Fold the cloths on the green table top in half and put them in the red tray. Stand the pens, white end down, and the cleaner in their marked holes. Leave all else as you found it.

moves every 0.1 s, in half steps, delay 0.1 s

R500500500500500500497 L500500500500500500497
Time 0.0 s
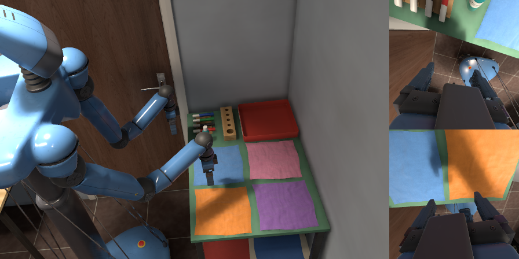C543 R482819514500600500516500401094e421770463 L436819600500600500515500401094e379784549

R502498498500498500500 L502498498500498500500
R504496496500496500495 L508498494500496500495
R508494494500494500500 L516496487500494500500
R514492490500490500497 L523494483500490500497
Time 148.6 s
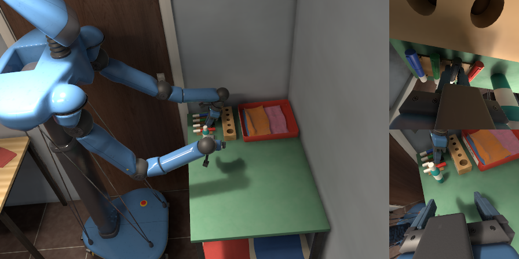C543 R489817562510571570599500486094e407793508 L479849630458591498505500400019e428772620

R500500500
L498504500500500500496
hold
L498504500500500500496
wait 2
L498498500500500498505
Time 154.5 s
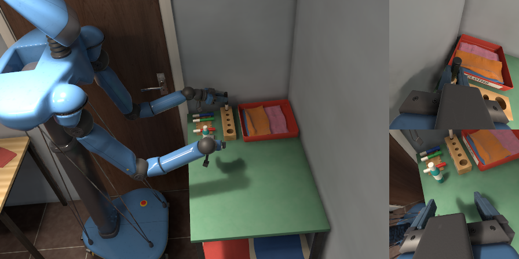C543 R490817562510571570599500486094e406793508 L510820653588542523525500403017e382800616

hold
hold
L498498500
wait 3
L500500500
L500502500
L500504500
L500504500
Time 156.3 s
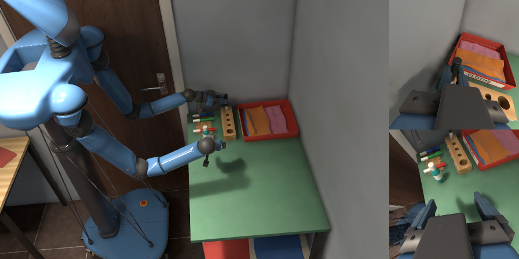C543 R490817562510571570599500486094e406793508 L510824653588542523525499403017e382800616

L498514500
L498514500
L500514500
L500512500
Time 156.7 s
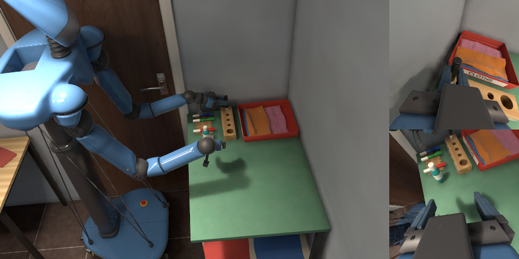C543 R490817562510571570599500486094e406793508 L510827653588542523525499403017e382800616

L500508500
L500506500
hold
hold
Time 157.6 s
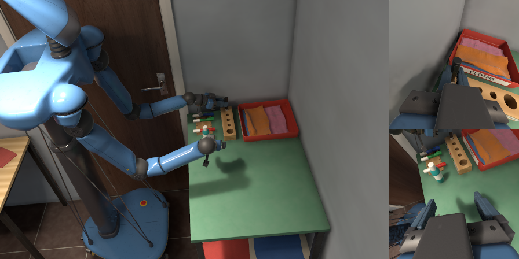C543 R490817562510571570599500486094e406793508 L510829653588542523525500403022e382800616

hold
hold
L498498498
L494496498
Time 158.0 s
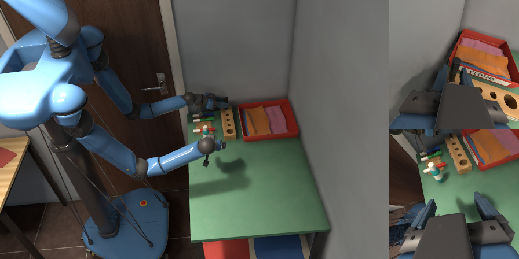C543 R490817562510571570599500486094e406793508 L510829653588542523525500403032e382800616

L486492496
L480488495
L476486493
L474486493
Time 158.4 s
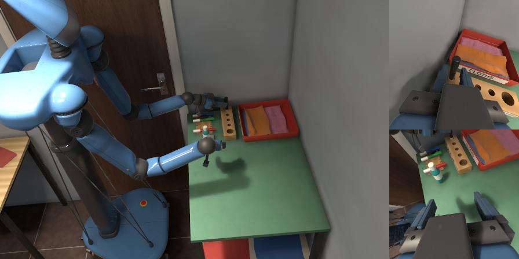C543 R490817562510571570599500486094e406793508 L507828652588542523525500403032e379801615

L474488493
L476490495
L484492497
L492496498
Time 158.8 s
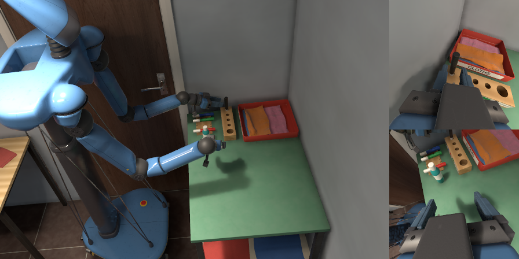C543 R489817562510571570599500486094e406793508 L501825650588542523525500403032e373802613

hold
hold
hold
L494498498498502504500
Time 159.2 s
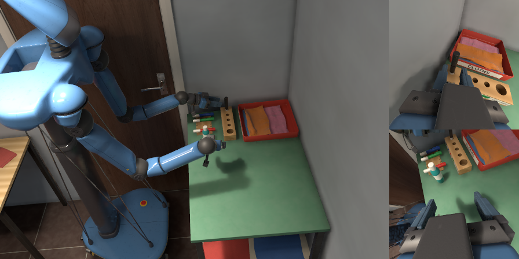C543 R490817562510571570599500486094e406793508 L500825650588542523525500403032e372802613

L486498498496502508500
L482500499496502514500
L482500497497504518500
L484500497495504524500
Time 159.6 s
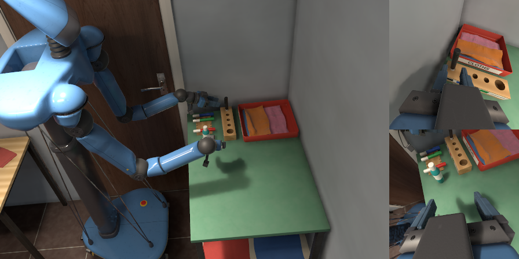C543 R489817562510571570599500486094e406793508 L497825650584550521524500403032e372802613

L484504497493504528500
L482504499493506530500
L480504499493506532500
L482504499493506534500
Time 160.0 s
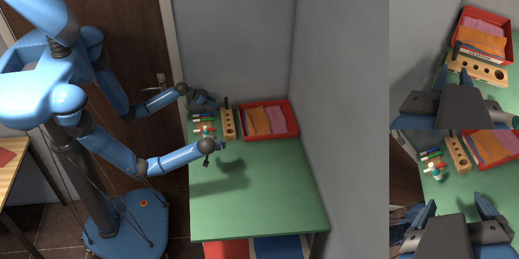C543 R490817562510571570599500486094e406793508 L493826649573567515520500402032e376801615

L484504499493506534500
L484504499493506534500
L486504498495506532500
L486504500495504530500
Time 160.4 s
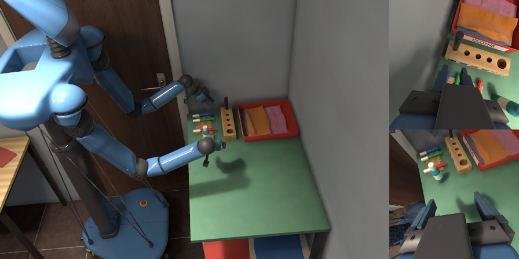C543 R490817562510571570599500486094e406793508 L490827649554584508515500401032e384799618

L486504500497504530500
L488506502497506530500
L488508502497506530500
L488510504497506530500
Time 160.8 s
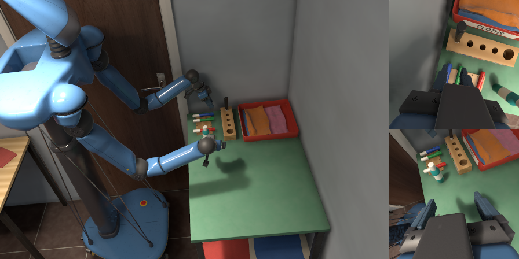C543 R489817562510571570599500486094e406793508 L487828649534594504511501401032e394796621

L488510504497506530500
L488510504497504530500
L488510504497504530500
L488510504497506528500
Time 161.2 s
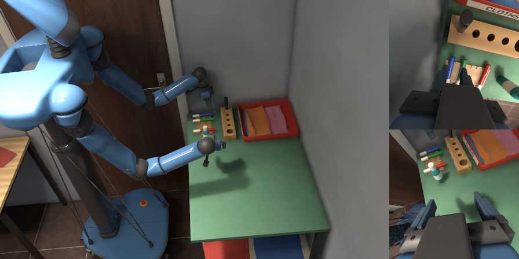C543 R490817562510571570599500486094e406793508 L484830650511599501507501400032e403791624

L488510504497504526500
L490510504499502524500
L492512502499502524500
L492514502499502524500
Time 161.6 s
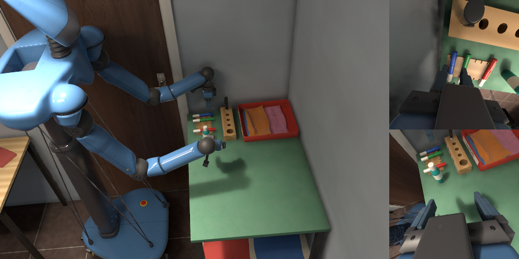C543 R490817562510571570599500486094e406793508 L482833651492600500505500400032e411786626

L492514502499500522500
L494516502499500520500
L494518502499500520500
L494518502501500518500
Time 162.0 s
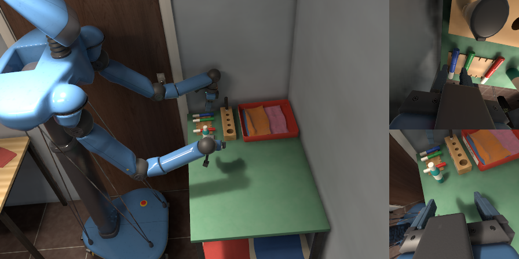C543 R490817562510571570599500486094e406793508 L481837652475597499504500400032e418780628

L496518500501500516500
L496520500498500512500
L496518500498500510500
L496516500500500508500
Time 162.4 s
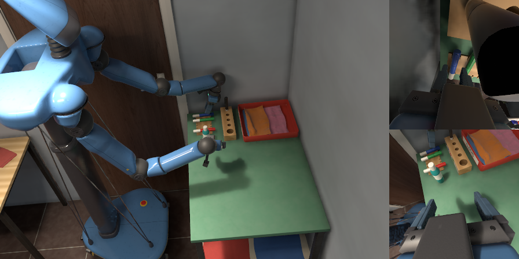C543 R490817562510571570599500486094e406793508 L480841652464593498504500400032e425774629

L496514500
L496516500500500502500
L496516500500500504500
L496516500500500504500
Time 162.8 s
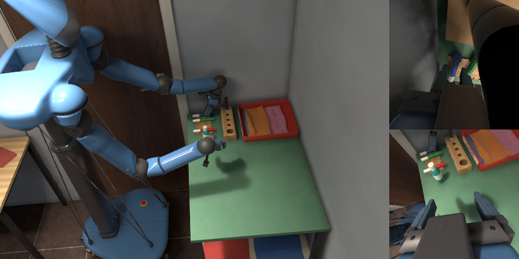C543 R489817562510571570599500486094e406793508 L479845652460592498504500400032e428770630

L496514500
L496512500500500502500
L496510500
L498508500
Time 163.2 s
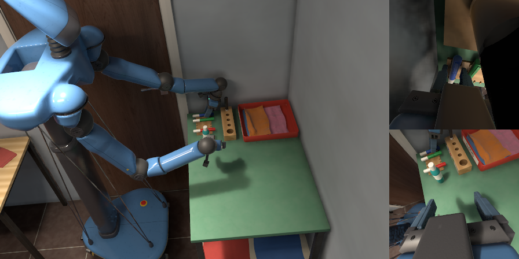C543 R490817562510571570599500486094e406793508 L478848652458591498504500400032e431767631

L498506500
hold
hold
L500500500500500500496
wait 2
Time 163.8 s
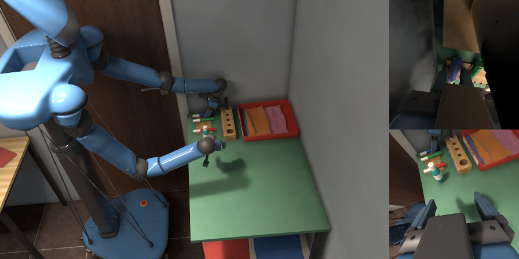C543 R489817562510571570599500486094e406793508 L478849652458591498504500400032e431766631

hold
hold
L500500500500500500496
hold
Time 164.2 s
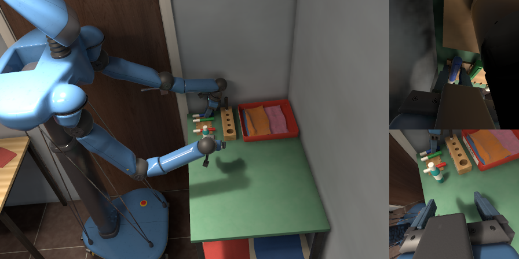C543 R489817562510571570599500486094e406793508 L478849652458591498504500400024e431766631

L500500500500500500496
hold
L500500500500500500496
hold
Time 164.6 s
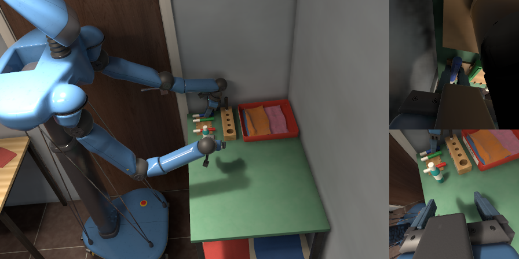C543 R489817562510571570599500486094e406793508 L478849652458591498504500400018e432766631

L500500502500500500496
hold
L500500502500500500496
hold
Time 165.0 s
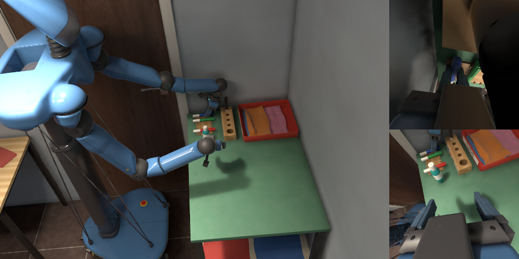C543 R489817561510571570599500486094e406793508 L478849652458591498504500400017e432765631

L500500502500500500505
hold
hold
L500496502
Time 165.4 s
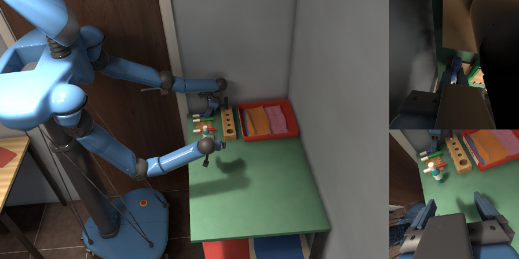C543 R489817561510571570599500486094e406793508 L478849652458591498504500400017e432765631

L500492502500500498500
L498484500500500496500
L496476498502500494500
L498474498502500492500
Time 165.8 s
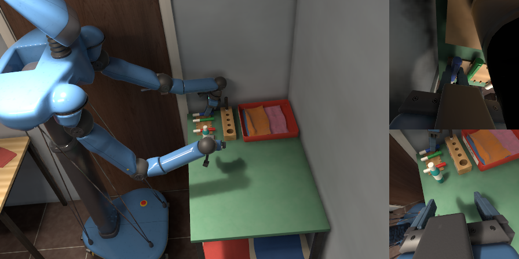C543 R490817562510571570599500486094e406793508 L478846652460592498504500400017e429769631

L500474498500500492500
L502476500500500490500
L502476500500500488500
L502476498501500484500
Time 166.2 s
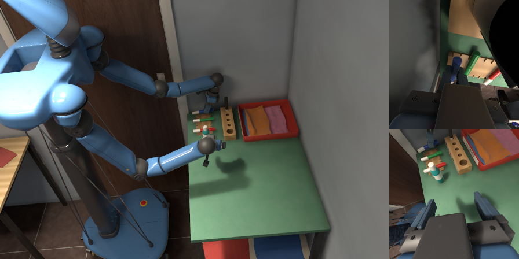C543 R490817562510571570599500486094e406793508 L478841652467594499504500400017e422776629

L504474498501500480500
L504474496501500478500
L504474496501498476500
L506474494501498476500
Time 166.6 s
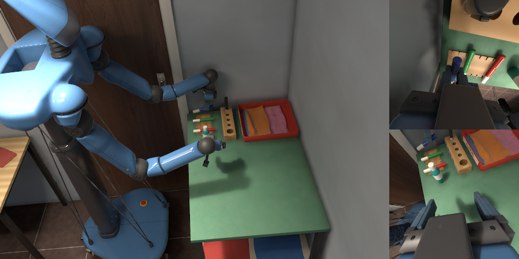C543 R489817562510571570599500486094e406793508 L479835651482598500504500400017e415783627

L508474496501500474500
L508474496501500472500
L508474494501500472500
L508476494501500472500
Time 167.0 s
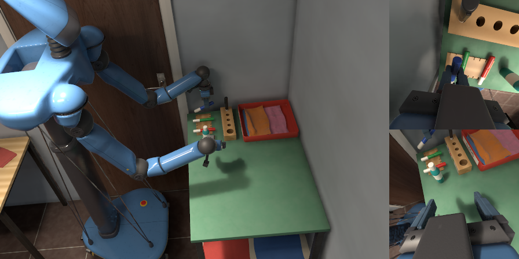C543 R490817562510571570599500486094e406793508 L481829650503600500505500400017e407789625

L508480494501500474500
L508482494501498474500
L508482492501498474500
L510480492501500474500
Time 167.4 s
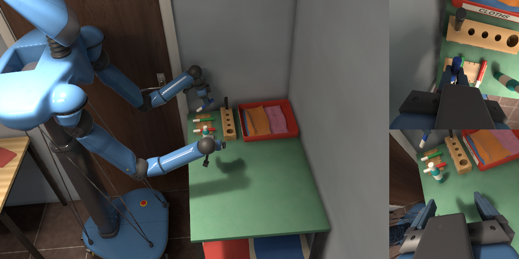C543 R490817562510571570599500486094e406793508 L482825649523597501506500400017e399794623

L512480492501500474500
L514482490503498472500
L514482490503498472500
L514482490501500472500
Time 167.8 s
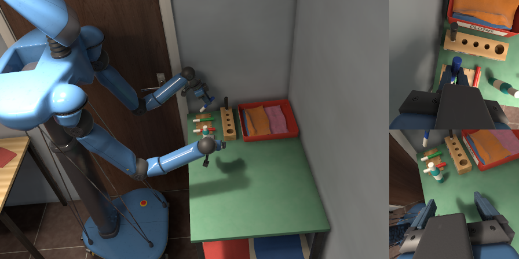C543 R490817562510571570599500486094e406793508 L485821647542591503507500400017e391797620

L516482489501500472500
L516486489501500474500
L514488490503498476500
L514488490503498476500
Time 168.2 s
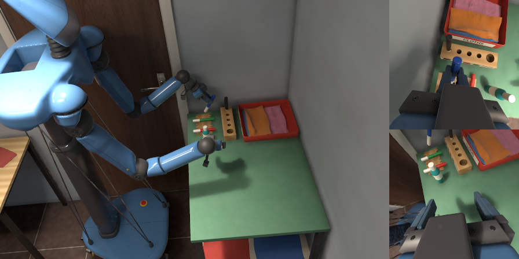C543 R489817562510571570599500486094e406793508 L488817644560580504507500400017e384799618

L514492492501500476500
L516494493501500478500
L516496495501498480500
L518498493501498480500
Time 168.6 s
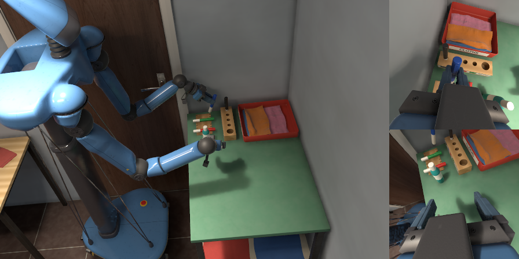C543 R489817562510571570599500486094e406793508 L492816643572569506508500400017e378801615

L520498495501500480500
L522500495501500480500
L522502495501498480500
L522500497501498482500
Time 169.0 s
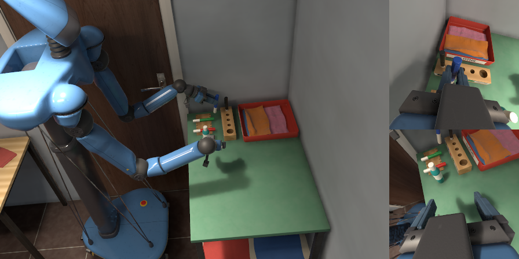C543 R490817562510571570599500486094e406793508 L496816642582557507508500400017e375801614

L522500497502500486500
L520502499502500488500
L518502499502500490500
L518504501502500494500
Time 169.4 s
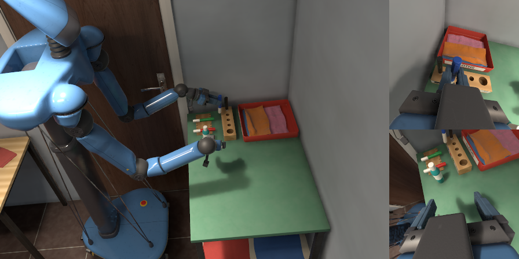C543 R490817562510571570599500486094e406793508 L501816641587548508509500400017e374802614

L518506501500500496500
L518506501500498496500
L518508501500498496500
L518510501500500496500
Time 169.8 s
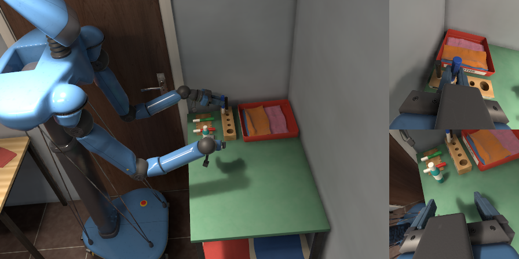C543 R490817562510571570599500486094e406793508 L505818641589545509510500400017e377801614

L518508501
L514508502502500498500
L512508502
L508504502500500498500
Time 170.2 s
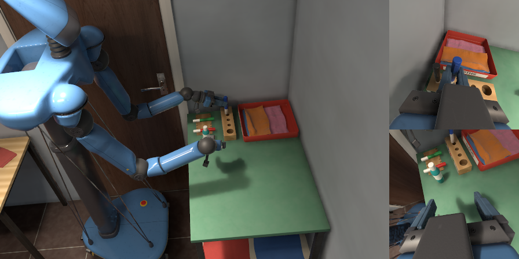C543 R490817562510571570599500486094e406793508 L509820642590543509510500400017e379801615

L506502500
hold
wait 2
L500500500
L500502500
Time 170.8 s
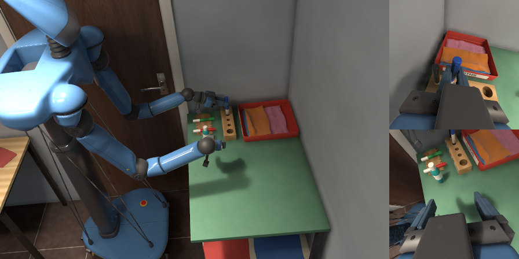C543 R490817562510571570599500486094e406793508 L510820642590542509510500400017e380800615

L502504500
L502504500
L500504500
L500506500
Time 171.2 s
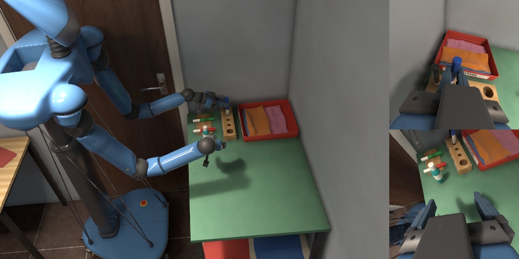C543 R490817562510571570599500486094e406793508 L511821642590542509510500400017e381800615

L500508500
L500508500
L498510500
L498512500
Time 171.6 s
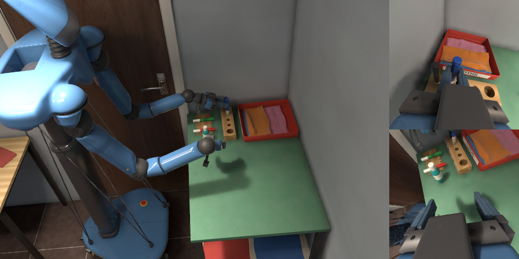C543 R489817562510571570599500486094e406793508 L511823642590542509510500400017e381800615

L500512500
L500512500
L500512500
L498514500
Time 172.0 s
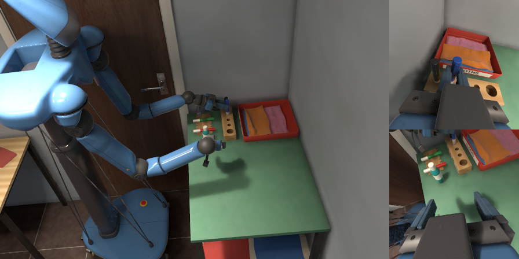C543 R490817562510571570599500486094e406793508 L511826642590542509510500400017e381800615

L500514500
L500512500
L500508500
L498506500
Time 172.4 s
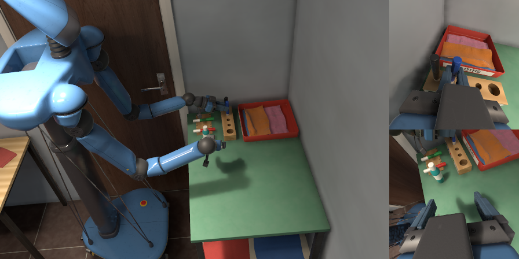C543 R490817562510571570599500486094e406793508 L511829642590542509510500400017e381800615

hold
L500500500
hold
hold
L500500500500500500515
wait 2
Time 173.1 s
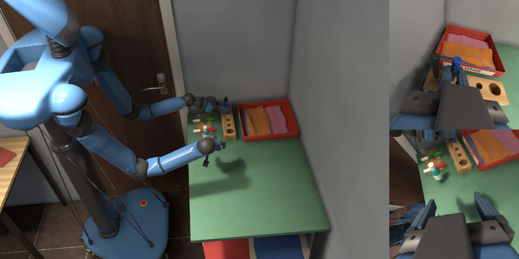C543 R490817562510571570599500486094e406793508 L511830642590542509510500400017e381800615

hold
hold
hold
L498498500
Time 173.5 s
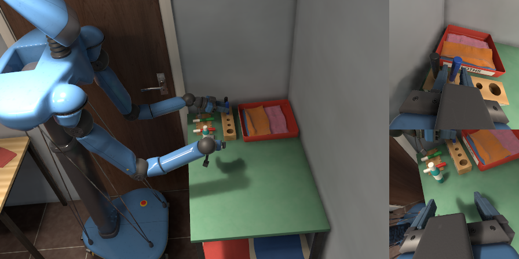C543 R490817562510571570599500486094e406793508 L511830642590542509510500400032e381800615

L494496498
L490494498
L484490499
L478488499
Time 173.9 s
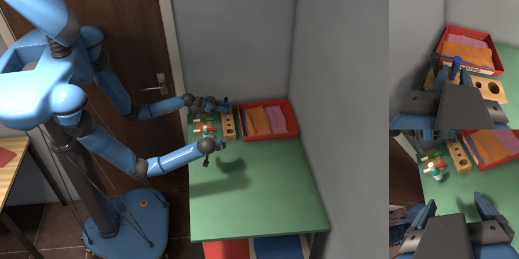C543 R490817562510571570599500486094e406793508 L509829642590542509510500400032e380801615

L474488497
L472486497
L474488497
L478490499
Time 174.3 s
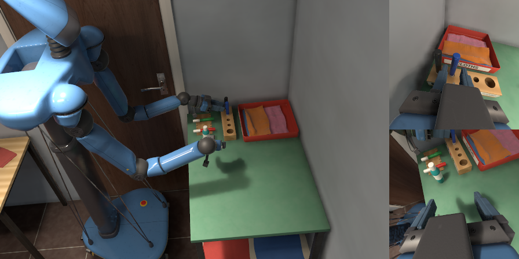C543 R489817562510571570599500486094e406793508 L503826641590542509510500400032e374802613

L486494498
hold
hold
hold
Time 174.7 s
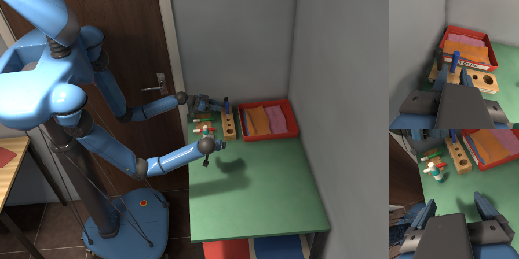C543 R489817562510571570599500486094e406793508 L501825641590542509510500400032e371802613

hold
hold
L492498498500500504500
L486498494500500508500
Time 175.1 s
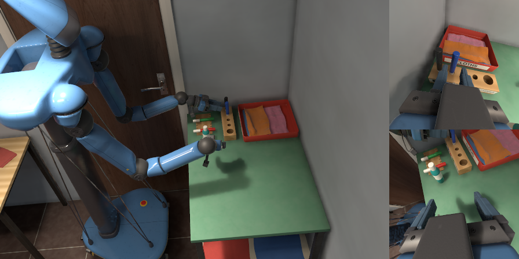C543 R490817562510571570599500486094e406793508 L501825641590543509510500400032e371802613

L482500491498502512500
L482502487497502518500
L483502485499500524500
L483502481497500530500
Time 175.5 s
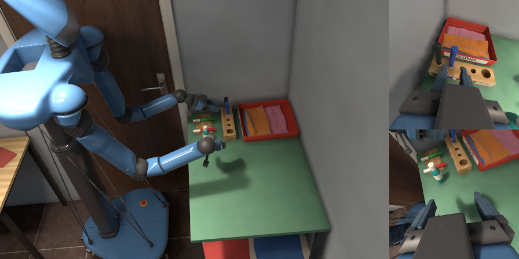C543 R489817562510571570599500486094e406793508 L497825639585553507509500400032e370802612

L483502481497502532500
L483502481497502534500
L483504479497502536500
L485504479497502534500
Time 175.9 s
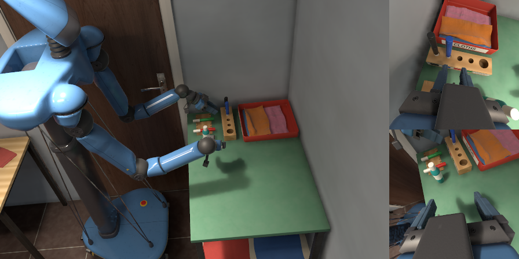C543 R489817562510571570599500486094e406793508 L493826634569572505508500400032e375801613

L485504483497502534500
L485504483497502532500
L485502483497500530500
L487504480497500530500
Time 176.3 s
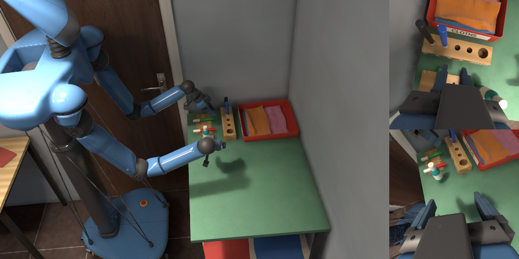C543 R490817562510571570599500486094e406793508 L490827630549587503507500400032e385799614

L489506480499502530500
L489508480499502530500
L487510478497502530500
L487510478497502530500
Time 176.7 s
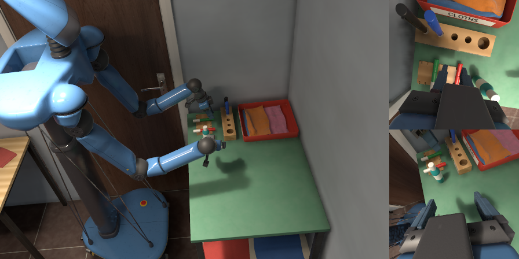C543 R490817562510571570599500486094e406793508 L487828626529596502506500400032e394796614

L489510480499502530500
L491510482499502530500
L489510484497500528500
L490510486497500526500
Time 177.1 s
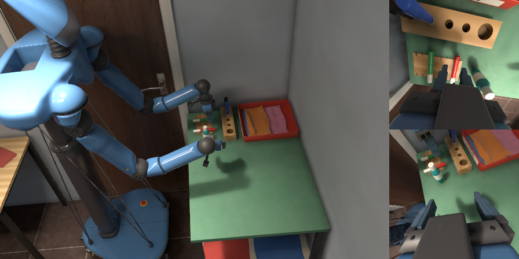C543 R489817562510571570599500486094e406793508 L485831622506600501505500400032e403792614

L492512490499502526500
L492512494499500524500
L492512496499500522500
L494514498499500522500
